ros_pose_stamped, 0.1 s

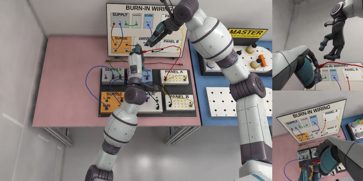R 798 -106 373, -20 72 -66, 50 -51 -70, 28, tips 21 33 153, 33 82 154, 9 82 154. L 801 -61 304, 79 -45 -41, -54 -22 -81, 0, tips 26 -45 134, 29 -70 135, 9 -56 78. Base. Camera 216 197 1201, 38 -18 -91, -28 -96 7
right_pose: {position: {x: 0.7983, y: -0.1060, z: 0.3725}, orientation: {x: -0.868, y: -0.278, z: -0.016, w: 0.410}}
right_gripper: {position: 0.0284}
right_thumb: {thumb_x: 0.0214, thumb_y: 0.0335, thumb_z: 0.1528}
right_index: {index_x: 0.0335, index_y: 0.0820, index_z: 0.1544}
right_middle: {middle_x: 0.0091, middle_y: 0.0824, middle_z: 0.1545}
left_pose: {position: {x: 0.8009, y: -0.0614, z: 0.3036}, orientation: {x: -0.581, y: 0.606, z: -0.521, w: 0.155}}
left_gripper: {position: 0.0000}
left_thumb: {thumb_x: 0.0262, thumb_y: -0.0448, thumb_z: 0.1335}
left_index: {index_x: 0.0287, index_y: -0.0695, index_z: 0.1348}
left_middle: {middle_x: 0.0086, middle_y: -0.0563, middle_z: 0.0782}
base: {forward: 0.0000, left: 0.0000, turn_left: 0.000}

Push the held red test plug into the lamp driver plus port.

right_pose: {position: {x: 0.8024, y: -0.1057, z: 0.3715}, orientation: {x: -0.869, y: -0.279, z: -0.020, w: 0.407}}
right_thumb: {thumb_x: 0.0215, thumb_y: 0.0334, thumb_z: 0.1528}
right_index: {index_x: 0.0335, index_y: 0.0821, index_z: 0.1544}
right_middle: {middle_x: 0.0090, middle_y: 0.0825, middle_z: 0.1544}
left_pose: {position: {x: 0.8000, y: -0.0617, z: 0.3042}, orientation: {x: -0.581, y: 0.606, z: -0.521, w: 0.155}}
left_thumb: {thumb_x: 0.0273, thumb_y: -0.0556, thumb_z: 0.1287}
left_index: {index_x: 0.0299, index_y: -0.0582, index_z: 0.1282}
left_middle: {middle_x: 0.0086, middle_y: -0.0557, middle_z: 0.0788}
base: {forward: 0.0000, left: -0.0001, turn_left: 0.000}
